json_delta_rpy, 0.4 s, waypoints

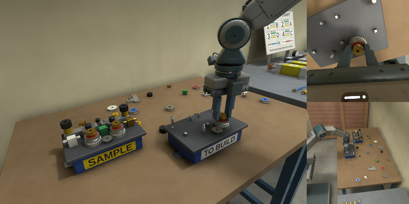R 565 251 100, 0 0 -100, -25 -97 0, 30. Base. Camera 269 639 359, 80 -43 -42, -49 -87 -5

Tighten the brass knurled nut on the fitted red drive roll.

{"arm": {"position": {"x": 0.1, "y": -0.4, "z": 0.3}, "rotation": {"roll": 0.0, "pitch": -0.1, "yaw": 50.1}}}
